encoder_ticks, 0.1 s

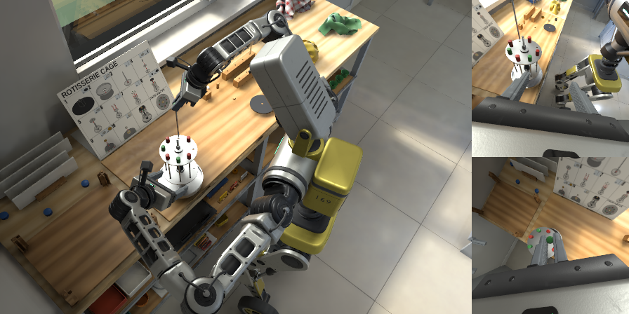R joints 126 19 -93 96 -80 77 -126, 455 22 382, 45 21 -87, 43 -90 0, 12. L joints 129 81 -119 108 151 -79 107, 351 237 312, -10 -81 -57, -99 13 0, 80. Torso joints 407. Base. Camera -8 722 1276, 19 -55 -81, -91 -42 7
3477,2262,989,3141,1143,2921,620,12,3512,2965,693,3272,3762,1150,3261,80,407,0,0,2048

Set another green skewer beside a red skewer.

3476,2263,988,3146,1138,2917,624,0,3512,2965,693,3272,3762,1150,3261,80,407,0,0,2048
